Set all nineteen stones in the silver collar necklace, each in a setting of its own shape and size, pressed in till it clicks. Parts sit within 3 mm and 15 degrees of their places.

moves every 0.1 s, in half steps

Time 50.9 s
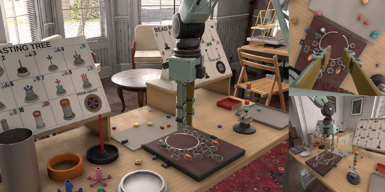C519 R534613503499600498549502587041e558452417

R506506609504466500500
R504510609504464500500
R504512609504464500500
R504520605506466499500
R504526593506466499500
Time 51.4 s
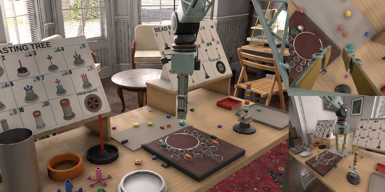C519 R535615531500600498520502598041e557467436

R502528573506468501500
R501528546504476500500
R502520522506486501500
hold
R502504502504498500500
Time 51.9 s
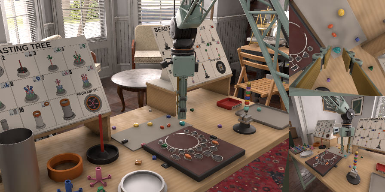C519 R535620541500600499502501600041e557474444

R500502500
hold
hold
R500512500
R498526498
